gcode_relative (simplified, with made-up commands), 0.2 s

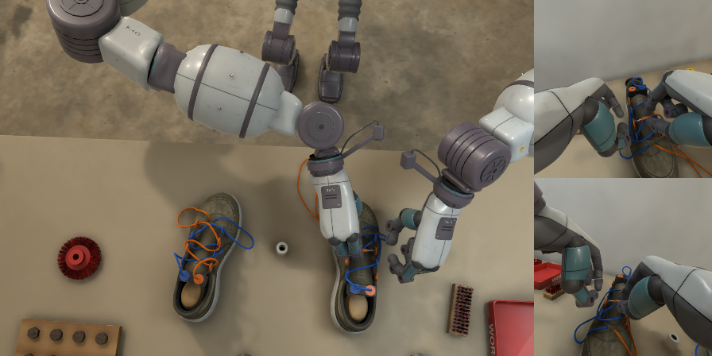R 838 142 105, 36 40 -84, 92 -1 39, 0, tips 21 48 153, 25 68 154, 9 55 79. L 833 209 102, 10 -35 -93, -98 -22 -3, 3, tips 24 -41 134, 27 -75 136, 9 -54 92. Base. Camera 980 5 1023, -27 -6 -96, -16 99 -1

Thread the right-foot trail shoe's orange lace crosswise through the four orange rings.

T1 G91 G1 X-0.8 Y1.5 Z0.0 A0.1 B-0.5 C-0.2 S0.0
T2 G91 G1 X4.0 Y-7.2 Z-8.6 A0.4 B-2.4 C0.5 S3.7
